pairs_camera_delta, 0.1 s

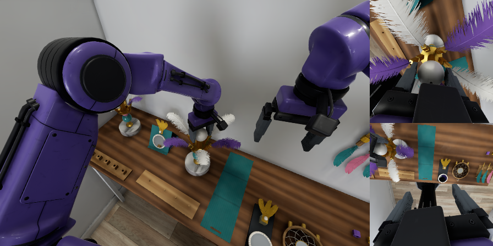R 220 36 369, 0 69 73, 97 18 -17, 94. L 63 48 648, 0 69 73, 89 -34 32, 64. Base. Camera 741, 0 -69 -73

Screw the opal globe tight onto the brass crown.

R: position x=+0 y=+0 z=+0 | L: position x=+0 y=+0 z=+0 rotation rx=+0.0 ry=-7.3 rz=-7.7 | base forward=+0 left=+0 turn_left=+0.0
